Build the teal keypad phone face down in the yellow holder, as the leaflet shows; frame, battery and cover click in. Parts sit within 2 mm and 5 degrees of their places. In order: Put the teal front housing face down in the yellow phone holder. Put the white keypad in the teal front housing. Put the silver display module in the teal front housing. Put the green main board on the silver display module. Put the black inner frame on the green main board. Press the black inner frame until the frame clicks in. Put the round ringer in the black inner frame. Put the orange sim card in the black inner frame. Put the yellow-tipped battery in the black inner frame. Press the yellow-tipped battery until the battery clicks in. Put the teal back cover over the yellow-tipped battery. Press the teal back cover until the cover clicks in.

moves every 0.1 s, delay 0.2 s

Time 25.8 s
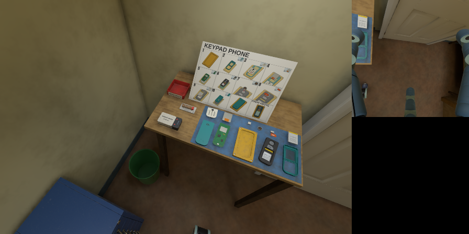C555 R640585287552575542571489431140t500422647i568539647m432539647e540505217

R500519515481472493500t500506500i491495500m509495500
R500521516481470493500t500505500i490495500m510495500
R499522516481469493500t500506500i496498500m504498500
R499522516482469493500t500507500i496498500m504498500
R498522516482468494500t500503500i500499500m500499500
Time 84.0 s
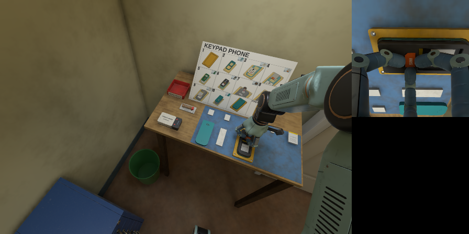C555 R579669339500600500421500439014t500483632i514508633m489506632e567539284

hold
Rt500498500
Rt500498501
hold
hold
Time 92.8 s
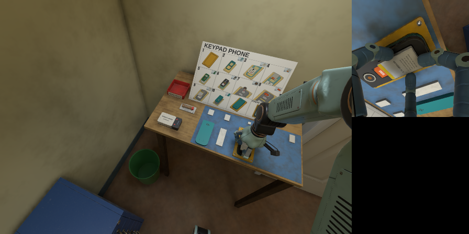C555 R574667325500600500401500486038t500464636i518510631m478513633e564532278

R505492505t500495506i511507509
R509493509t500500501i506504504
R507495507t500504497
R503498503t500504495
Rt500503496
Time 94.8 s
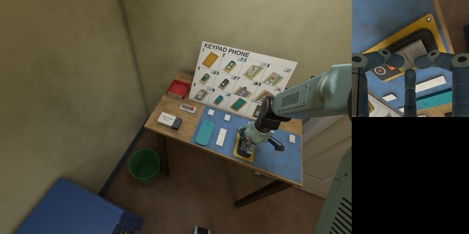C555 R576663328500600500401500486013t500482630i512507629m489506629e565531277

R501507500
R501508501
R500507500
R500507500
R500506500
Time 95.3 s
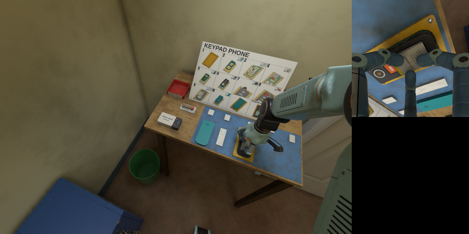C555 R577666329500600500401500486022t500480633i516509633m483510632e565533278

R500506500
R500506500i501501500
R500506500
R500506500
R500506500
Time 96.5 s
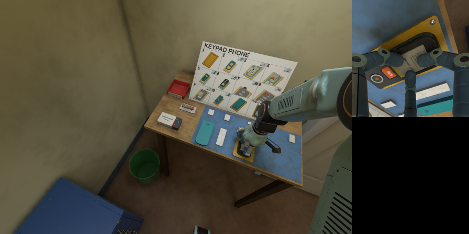C554 R577669329500600500401500486023t500480632i517509632m483510632e566535280

R500490500i502501502
R500486499i499500500m500501500
R500490499t500500499i499500499m501501499
R500497500t500501499
hold
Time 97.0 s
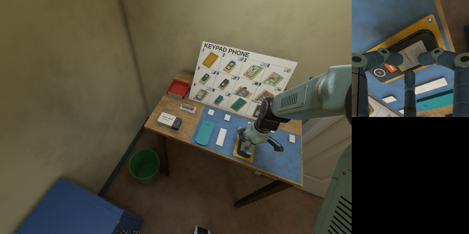C555 R577664328500600500401500486025t500479634i518511634m482510634e565532278

hold
R500496500t500494500i505503500m495503500
R499493500t500487502i515509507m484509507
R496491502500502500500t500481510i522512512m478512512
R491490504500503500500t500470513i526515512m474514512
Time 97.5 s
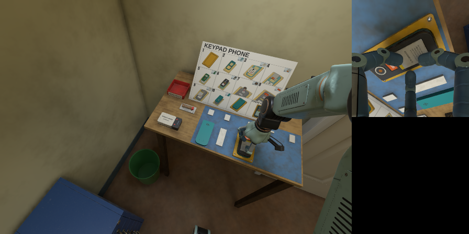C555 R576663328500600500401500487029t500477633i519511633m481511633e565531277

R485491507500505500500i519511507m481511507
R480493509500507500500
R477496510500508500500
R476498511500507500500
R475500511500508500500t500499500
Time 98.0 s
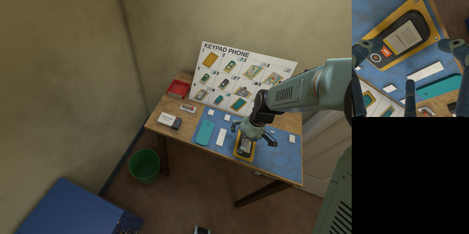C555 R569659332500600500400500496093t500445647i547528646m452527646e562529276

R475500511500508501500
R475500511500508501500
R475500511500508500500
R475500511500508500500
R475500511500508501500
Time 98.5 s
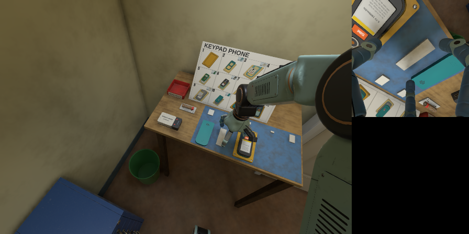C555 R556658338500600500401500511095t500444647i548528646m452528646e555531278

R476501511500508501500
R476500511500508500500
R475500512500508500500
R475500511500508501500
R477500510500508501500
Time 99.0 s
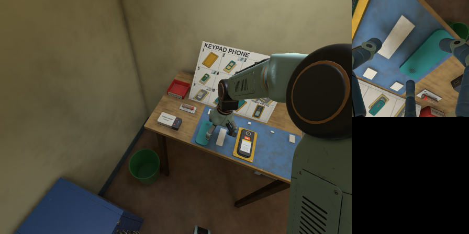C555 R542658344501600500403501526095t500444647i548528646m452528646e549534282

R479500510501507500500
R483500507500505500500
R488500505500504500500
R494500503
hold
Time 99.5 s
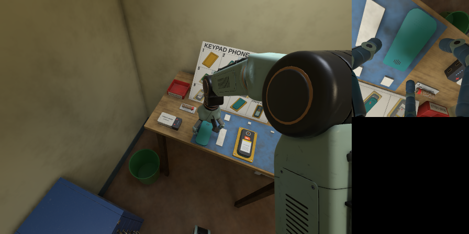C555 R531658349500600500407501538095t500444647i548528646m452528646e543537285

R500500500
hold
R500502500
R501514499
R501526499
R501526500500499500500
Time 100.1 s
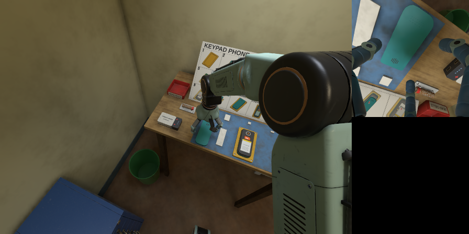C555 R530659349500600500408500539095t500444647i548528646m452528646e542538285

R501520500
R501512499
R500507499
R500503500
hold
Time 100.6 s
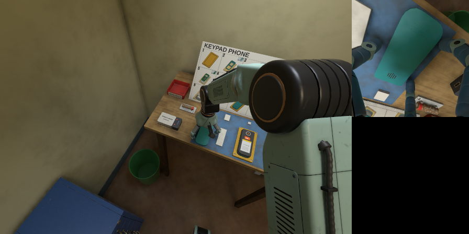C555 R531670349500600500408500538095t500444647i548528646m452528646e542544290

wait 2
Rt500512500i490494501m510494501
Rt500503500i496497501m505497501
Rt500503499i495497500m505497500
Rt500504500i496498500m504498500
Rt500504500m504498500
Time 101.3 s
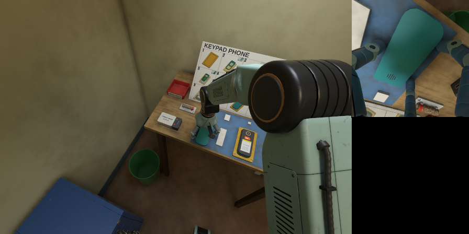C555 R531671349500600500408500538083t500451647i544525647m457525647e542544290

Rt500505500i496497500m504498500
Rt500502500
Rt500503499i496497499m503497499
Rt500504499i495496499m504496499
hold
R500497500i498497500m502497500
R500491500
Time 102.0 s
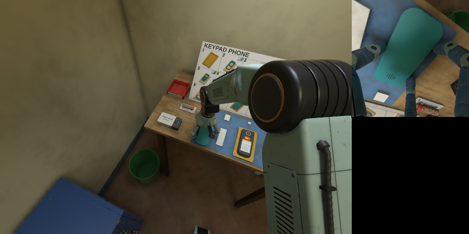C555 R531671349500600500408500538076t500451646i539523646m461523646e542544290

R504485498
R512481496
R522482493
R532484490
R539489488
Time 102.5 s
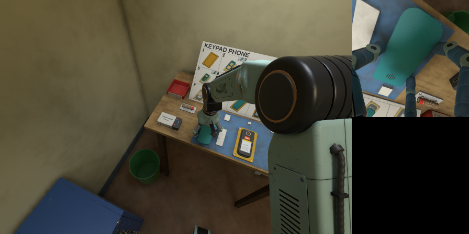C555 R533665348500600500408500538076t500451646i539523646m461523646e544540287

R543495487t500504500i499497500m501496500
R544499486
R545500485
R544500485
R541500487
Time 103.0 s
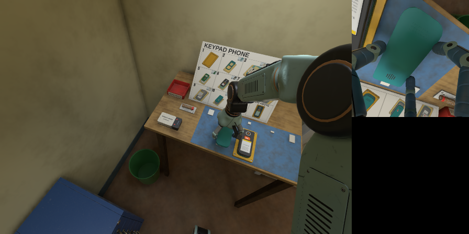C555 R554660342500600500408500538076t500451646i539523647m461522647e554534281

R535500489
R527500491
R516500495
R507500498
hold
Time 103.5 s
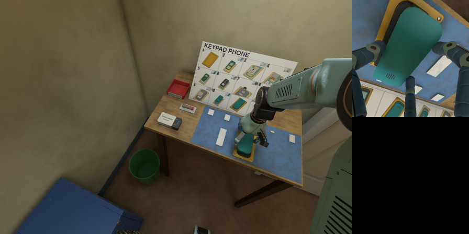C555 R574660335500600500408500538076t500451647i539523647m461522647e563532278

hold
hold
R499507500
R498513500
R498514500
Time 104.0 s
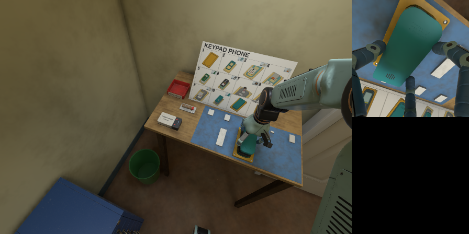C555 R576660334500600500408500538076t500451647i539523647m461522647e564532278

R499510500
R500507500
R500505500
R500503500
hold
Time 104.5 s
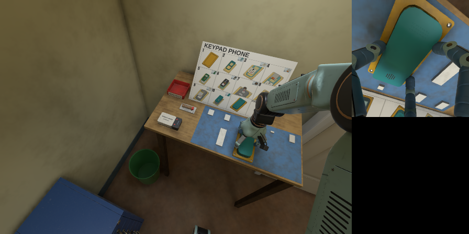C555 R575666334500600500408500538076t500451647i539523647m461522647e564535281

R500501500
hold
Rt500504500i500498500m501498500
Rt500501500i500499500m500499500
Rt500499500i501501500m499501500
Rt500497500i503502500m497502500
Rt500496500i504502500m496502500
hold
Rt500499500i504502500m496502500
Rt500501500
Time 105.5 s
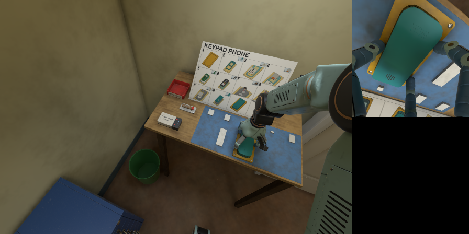C555 R575667334500600500408500538082t500448647i541524647m459524647e564536281

R500499500
R500496500
R500493500
R503491499
R506492498
R505496498
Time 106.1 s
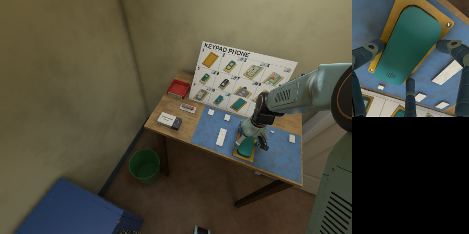C555 R575665334500600500408500538087t500448647i545526647m455526647e564535280

hold
hold
hold
Rt500511497i490494495m510494495
Rt500512496
Rt500512494i490494493m511494493
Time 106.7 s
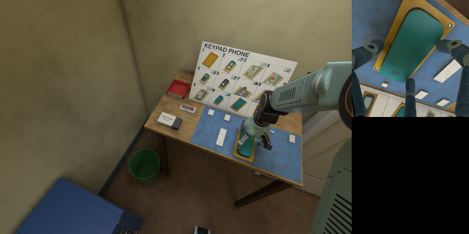C555 R577663334500600500408500538087t500448647i545526647m455526647e565533279

Rt500507494i494496494m506497494
Rt500506494i495497494m505497494
Rt500504495i496498495m503498495
Ri498499497m502499497
Rt500501498
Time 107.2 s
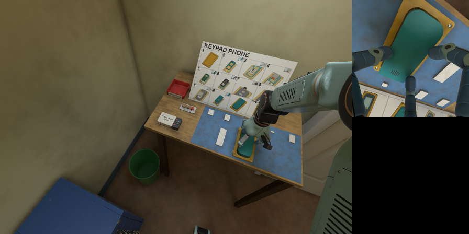C555 R577663334500600500408500538057t500463639i531518638m469518638e565533279

Rt500503501i494496497m507496497
Rt500499502i501500500m499500500
R500503500t500501500i499499500m501499500
R500508500t500499498i503502501m497502501
R500510500
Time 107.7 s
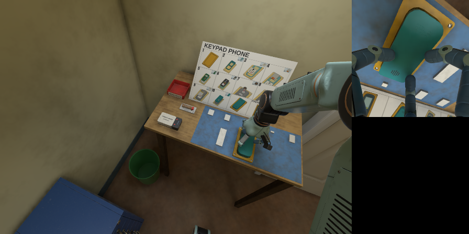C555 R577663334500600500408500538046t500467637i527515633m474515634e565533279

R500509500t500500499
R500507500
R500506500
R500507500i500500501
R499509500m499500501
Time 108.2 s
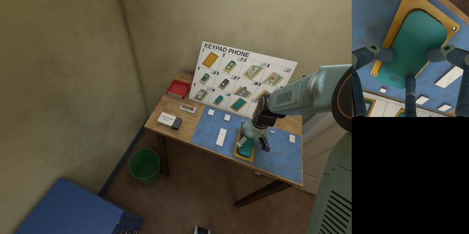C555 R577667334500600500408500538051t500466634i529517634m471517634e565536281

R499510500
R500510500
R500510500t500499502
Ri500500503m499500502
Rt500499503
Ri501500504m499501503
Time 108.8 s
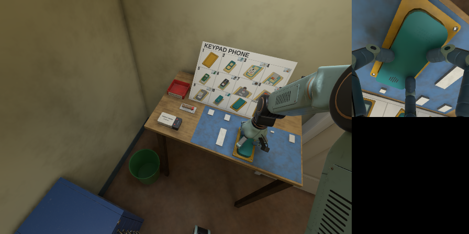C554 R577668334500600500408500538051t500466634i529517633m471517634e566536282

R500507500
R500500500t500499503
R500493500
R500488500
R499488500t500501499i500500499m500500499
R499494500i499500498
R500498500
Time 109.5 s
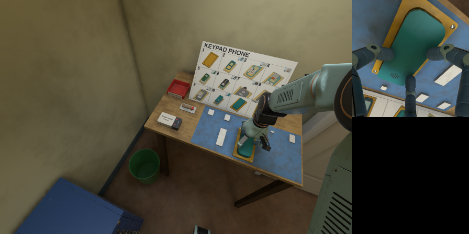C555 R577664334500600500408500538053t500465637i530517637m470518636e565534280

Rt500500499
hold
R500496500t500495506i511506511m489506511
R500489500t500476512i521512512m482510511
R500482500i519511509m481511509
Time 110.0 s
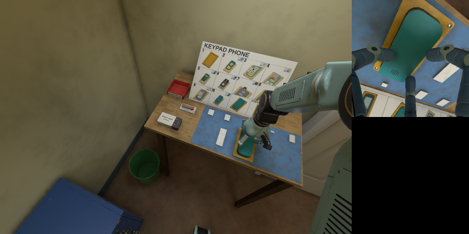C555 R577663334500600500408500538051t500466635i529517635m470517635e565533279

R500476500
R500473499501500500500
R500474499504500499500
R500473499507500498500
R499470499510500498500
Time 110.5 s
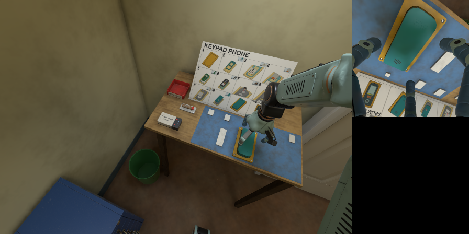C555 R577653334500600501408500538098t500443647i549529646m450529647e564528273

R499467498513500497500
R500467498514500497500
R500467498514500497500
R500469499514500496500
R499470499514500496500
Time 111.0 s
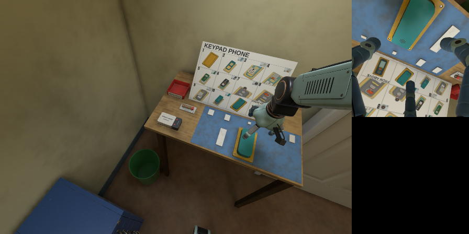C555 R577636334505598521408496538099t500442647i550529646m450529647e560516257

R499473498513500497500
R500478499512500498500
R500484499509500498500
R500490500505500499500
R500496500
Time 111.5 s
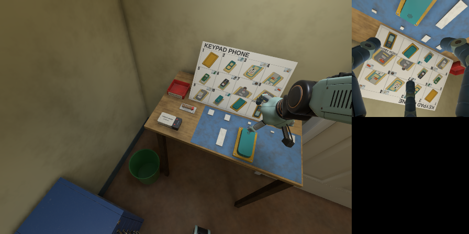C554 R577621334510589545407492536099t500442647i550529646m450529647e556509240

hold
hold
hold
hold
hold
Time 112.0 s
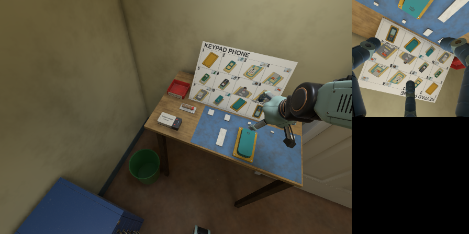C555 R577618334511587548407492536099t500442647i550529646m450529647e555508237

hold
hold
hold
hold
hold
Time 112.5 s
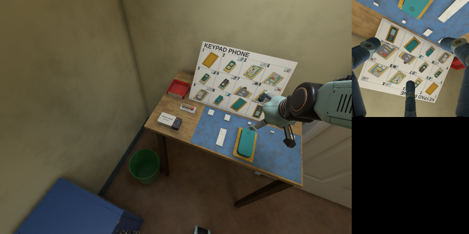C555 R577618334511587548407492536099t500442647i550529646m450529647e555508237

done
